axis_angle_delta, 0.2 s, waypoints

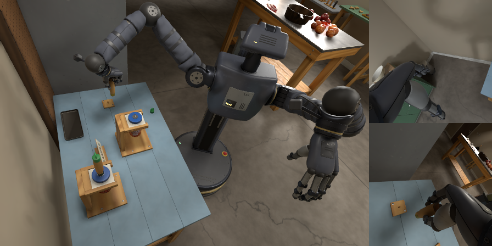R 159 -622 192, 0 0 -100, -98 21 0, 19, tips 15 29 124, 23 63 125, 6 63 125, -10 41 57, -22 41 53. L 594 86 450, 0 0 -100, -100 0 0, 96, tips 15 12 123, 21 -106 124, 4 -106 125, -13 -107 122, -28 -104 102. Base. Camera 904 -267 915, -65 4 -76, -16 97 19

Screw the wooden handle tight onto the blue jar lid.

right position: 1.7 2.2 2.0; rotation: 0.03 0.01 1.00 16.5; gripper: 0.4; thumb: 0.2 2.0 -0.6; index: -0.1 -0.9 -0.3; middle: 0.0 -0.9 -0.3; ring: -0.1 0.1 0.0; little: 0.0 0.1 -0.1
left position: 0.0 0.0 0.0; rotation: -0.31 -0.38 -0.87 0.1
base: 0.0 0.0 0.0
